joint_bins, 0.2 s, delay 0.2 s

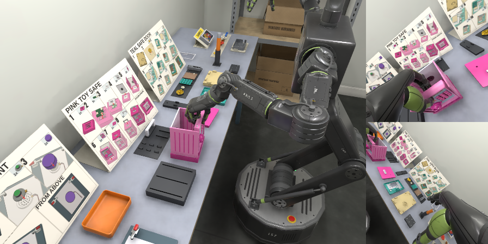R joints 79 86 -27 129 -71 96 -154, 300 -305 384, 1 0 -100, 92 39 1, 96, tips 15 -12 123, 21 106 124, 4 106 125, -13 107 122, -28 104 102. L joints 114 89 -118 126 62 -60 50, 419 368 162, 0 -1 -100, -100 -8 0, 18, tips 16 -31 125, 24 -63 125, 7 -63 126, -10 -42 58, -21 -41 53. Torso joints 414. Base. Camera 187 1210 880, 25 -73 -64, -95 -32 -1

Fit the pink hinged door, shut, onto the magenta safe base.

128 128 128 128 128 128 128 255 128 128 128 128 128 128 128 128 128 128 128 128 128 128 128 126 128 127 127 126 130 129 8 128 128 128 128 128 128 128 128 128 128 128 128 128 128 128 128 128 128 128
